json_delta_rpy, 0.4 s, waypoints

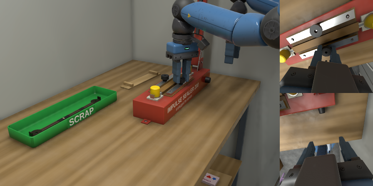R 388 -140 132, 0 0 -100, 3 -100 0, 70. L 499 48 91, 0 0 -100, -52 -85 0, 25. Camera 122 881 428, 50 -77 -40, -84 -54 -1

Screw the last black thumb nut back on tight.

{"right": {"position": {"x": -0.4, "y": 0.1, "z": -0.7}, "rotation": {"roll": -0.1, "pitch": 0.0, "yaw": 0.0}}, "left": {"position": {"x": -0.3, "y": 0.4, "z": 0.1}, "rotation": {"roll": 0.0, "pitch": 0.0, "yaw": -50.0}, "grip": 0.00}}
